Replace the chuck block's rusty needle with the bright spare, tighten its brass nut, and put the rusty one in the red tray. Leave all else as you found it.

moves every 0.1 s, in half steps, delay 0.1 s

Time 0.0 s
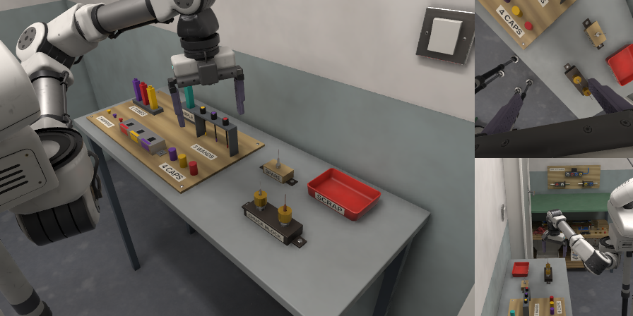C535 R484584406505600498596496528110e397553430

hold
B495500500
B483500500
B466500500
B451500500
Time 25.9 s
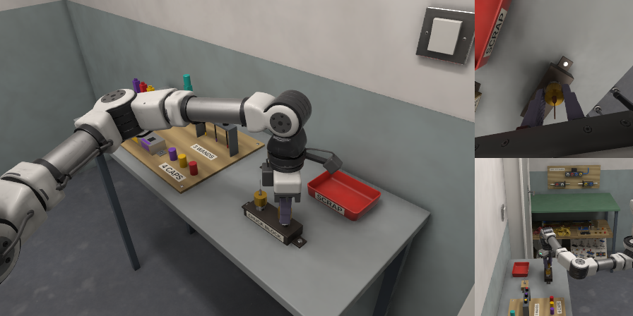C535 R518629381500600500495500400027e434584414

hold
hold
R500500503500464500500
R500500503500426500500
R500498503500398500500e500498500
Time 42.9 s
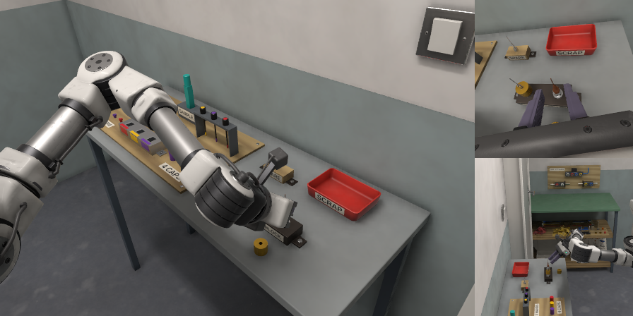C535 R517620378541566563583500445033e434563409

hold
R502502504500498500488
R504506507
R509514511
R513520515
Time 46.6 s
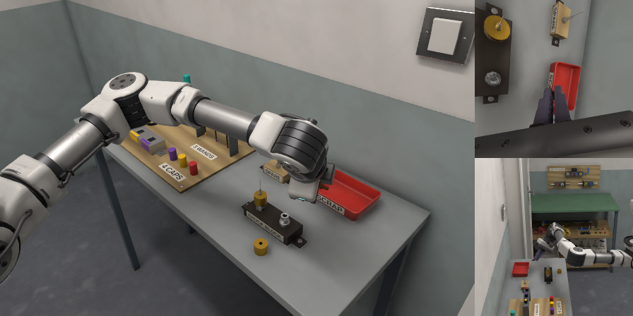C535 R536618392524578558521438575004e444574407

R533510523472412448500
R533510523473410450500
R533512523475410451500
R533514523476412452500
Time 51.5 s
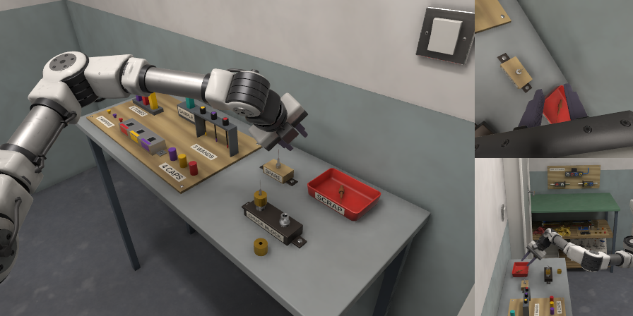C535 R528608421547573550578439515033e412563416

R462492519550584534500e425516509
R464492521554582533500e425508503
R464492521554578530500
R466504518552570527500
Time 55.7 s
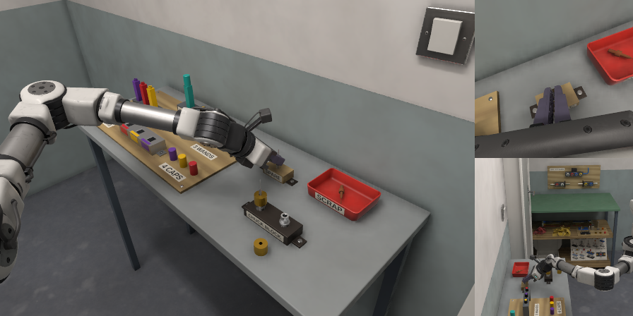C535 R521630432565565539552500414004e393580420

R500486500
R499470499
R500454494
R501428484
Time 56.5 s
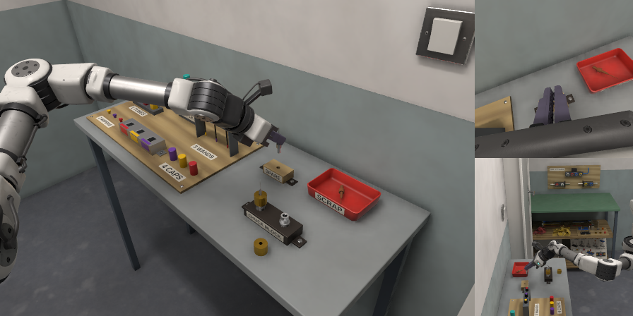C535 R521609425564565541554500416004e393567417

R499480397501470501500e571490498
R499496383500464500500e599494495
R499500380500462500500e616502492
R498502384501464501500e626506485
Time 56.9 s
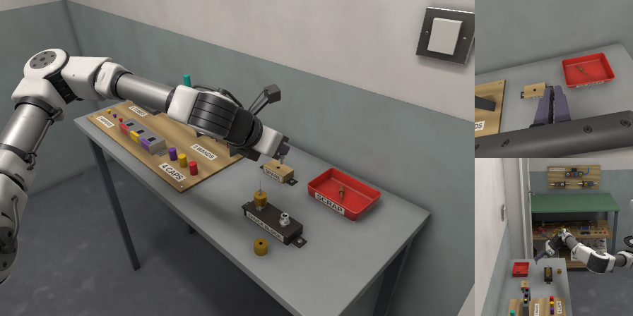C535 R520605407556565552568500427004e405562416

R498510395501468501500e621504475
R500526422500478500500
R499540449500486500500
R499550475499494501500e534502488
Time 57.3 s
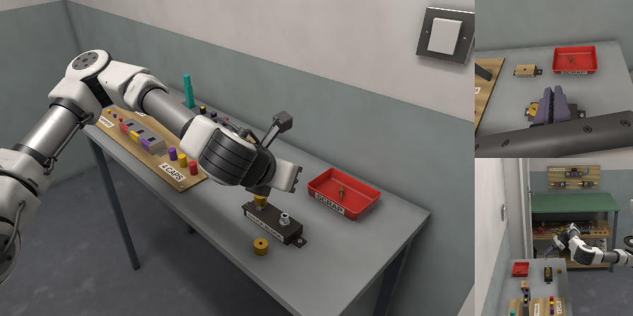C535 R520608385543564563583500444004e428563412

R500552486
R500540492
R500528494
R500514497
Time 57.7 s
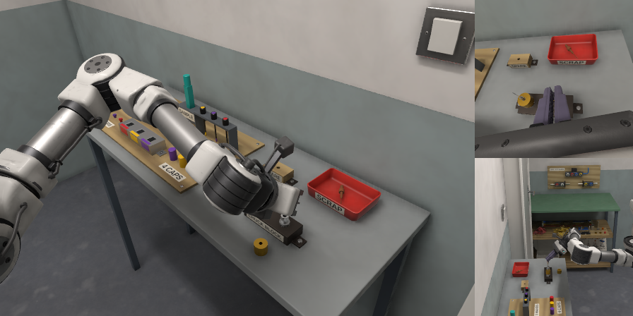C535 R520616382542564564584500445004e433564410

hold
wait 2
R500502503
R500506503
R499510501
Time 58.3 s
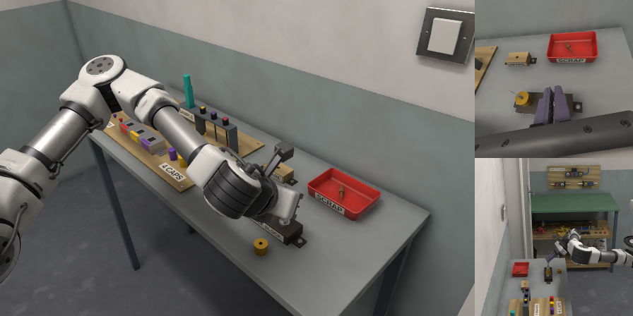C535 R520618381542565564584500445004e434565410

R500510500
R500512500
R500514500
R500520500
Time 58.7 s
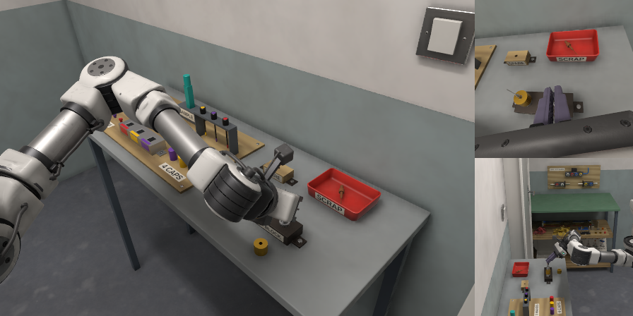C535 R520620382542565564584500445004e434566410

R500520500
R500516500
R500512500
R500510500
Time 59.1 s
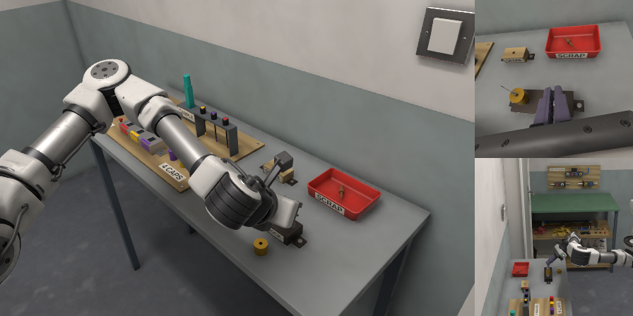C535 R520624382542565564584500445004e435567410

hold
hold
R500506500
R500502500499500501529
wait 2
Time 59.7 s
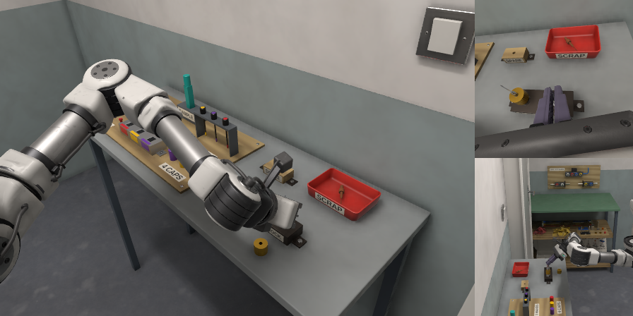C535 R520624382542564564584500445004e435567410

hold
hold
hold
hold
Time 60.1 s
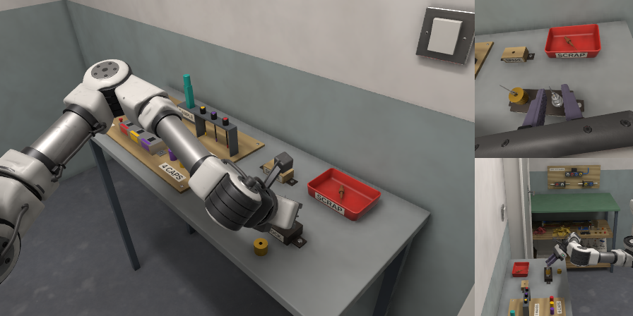C535 R520624382542565564584500445033e435567410

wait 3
R497494494
R493488487
R484480476497500503500
R477476469490500507510
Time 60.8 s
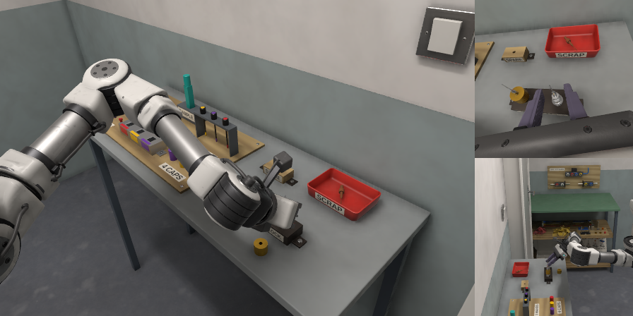C535 R519623381542565564584500445033e435567410

R472484468475502518500
R471496472461502529500e478524517
R471508475448504536500
R471514478443506539500
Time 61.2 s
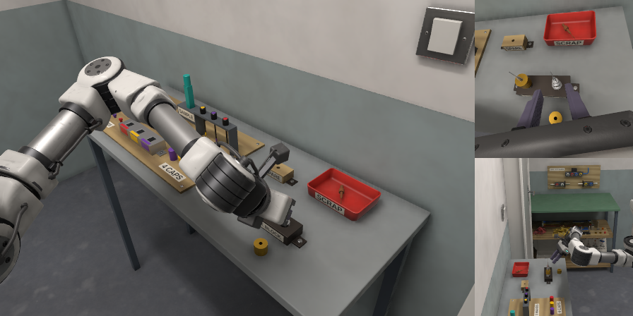C535 R514620375534578552583501444043e432567411

R471516478440506539500
R471518478443506539500
R477530481454504531500
R484540488466504521500
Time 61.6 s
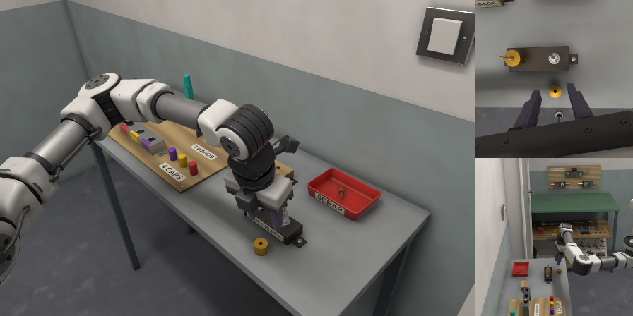C535 R508623370510598516580501441043e429577415

R490542493480502512500
R497532497
R499518499
hold
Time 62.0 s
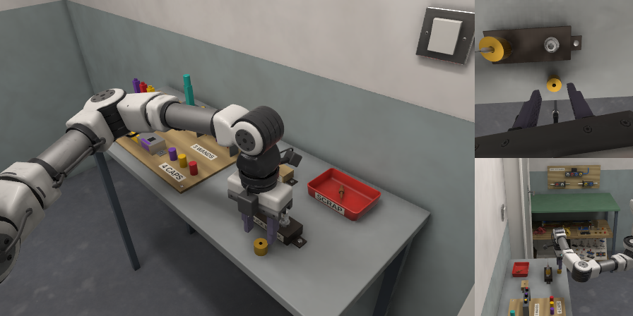C535 R506631369500600499579499439043e428585416

hold
hold
R501508501
R501518501
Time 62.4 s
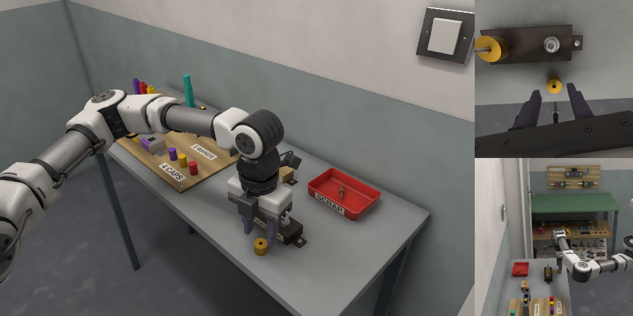C535 R505631369500600500579500439043e428585416

R500530500
R499536499
R500534497
R501526499
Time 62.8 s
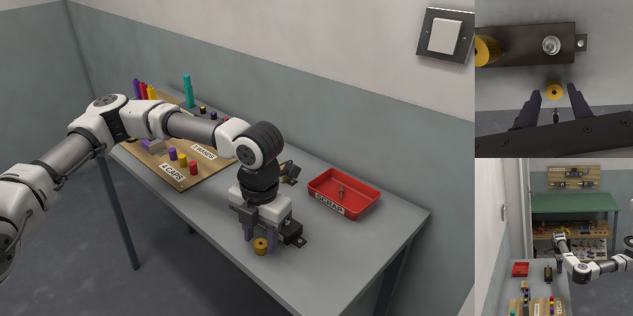C535 R505638369500600500579500439043e428587416

R500516500
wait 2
R500498500500500500460
R500498500500500500460
R500500500500500500460
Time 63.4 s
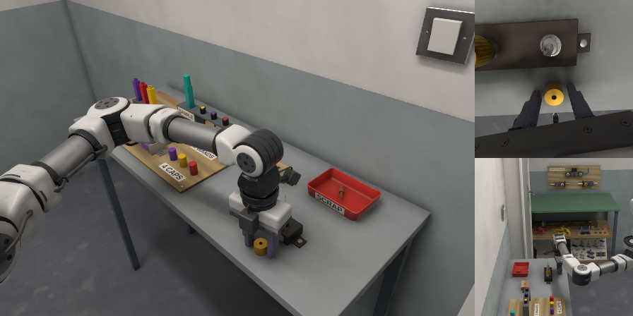C535 R505640369500600500579500439043e428589417

hold
R500500500500500500472
hold
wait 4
R500488500
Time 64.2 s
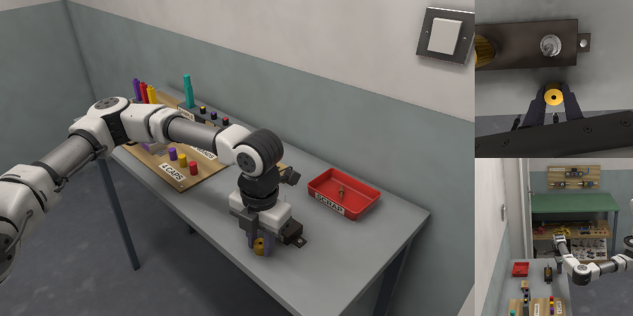C535 R505640369500600500579500439026e428589417

R500474500500498500500
R501450501501490501500e504482498
R501434501501476501500e507470496
R503434500500448500500
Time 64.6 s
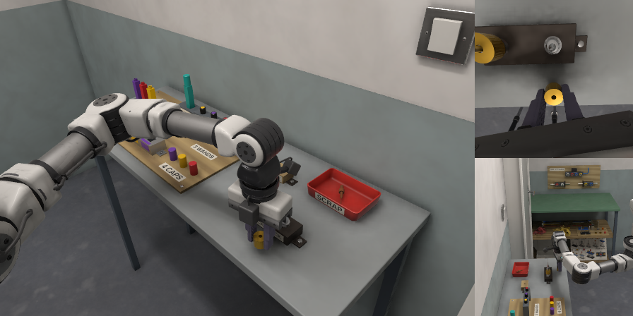C535 R506633369500600500582500443026e428587416

R501446501500422500500
R503456503500404500500
R504458504500396500500
R504460504500394500500
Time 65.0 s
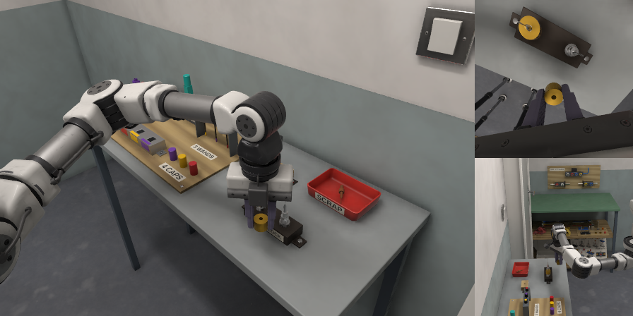C535 R506623369500600500600500495026e429579415

R504462504501394501500
R507470507501394501500
R509476508500392500500
R512482511500392500500e498472493
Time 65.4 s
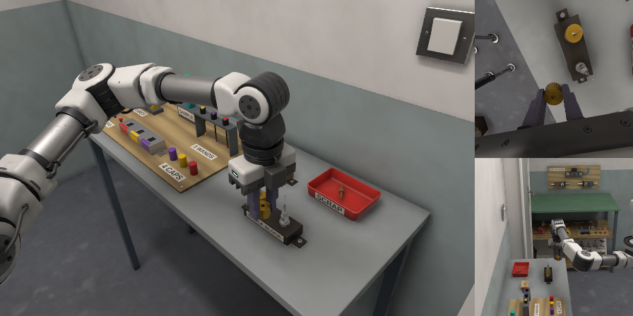C535 R507616370500600501577500564026e428570414

R512484511500394500500
R513486512500394500500
R513486512500392500500
R514486514500392500500
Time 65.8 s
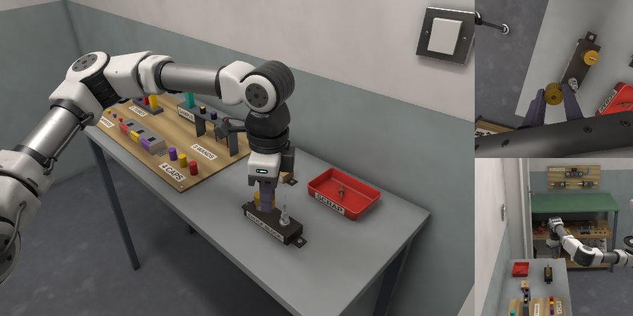C535 R510613372500600500522500597026e428564412

R514486514501394501500e505484491
R514488514501394501500e508498497
R513490512500394500500e508492494
R514494514500392500500e507496496
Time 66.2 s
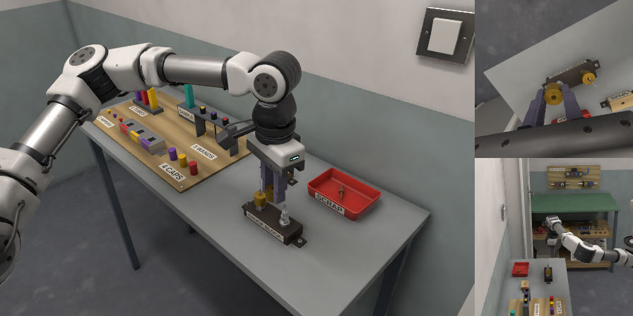C535 R513610375500600500442500582026e429560410

R514498514501392501500e511504497
R517504514501392501500e510498496
R516506515501394501500e507502498
R516504515500396500500e508508500
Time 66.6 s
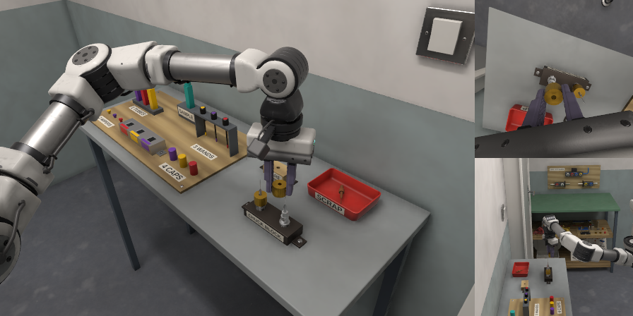C535 R515610378500600500404500529026e430559409

R514504514500402500500e507504498
R512504511501424501500
R507502507501450501500
R503500503500476500500
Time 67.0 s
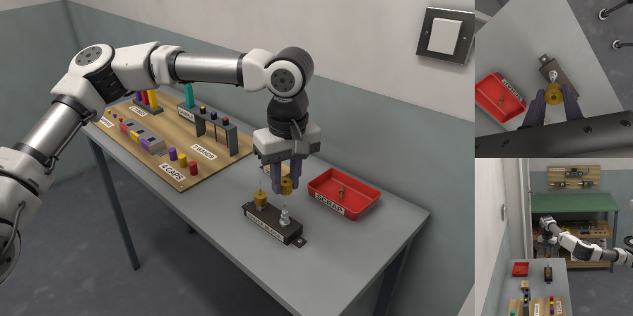C535 R518611381500600500408500461026e432559409

hold
R500500500500498500500
hold
hold
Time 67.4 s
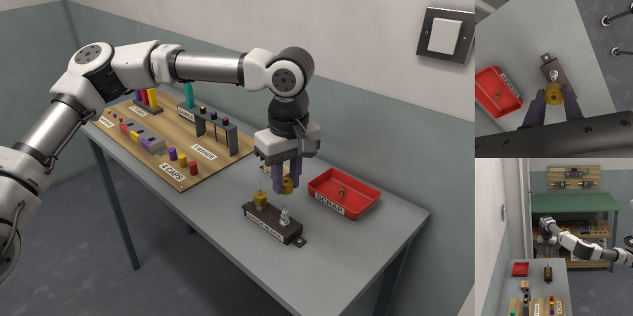C535 R519611381500600500411500454026e432558408

R500508500
R500518500
R500532500
R500540500
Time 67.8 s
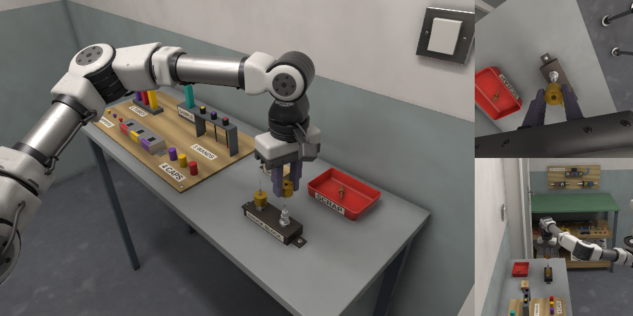C535 R519613381500600500411500454026e432559409

R499546499
R499544499
R500536500
R500530500
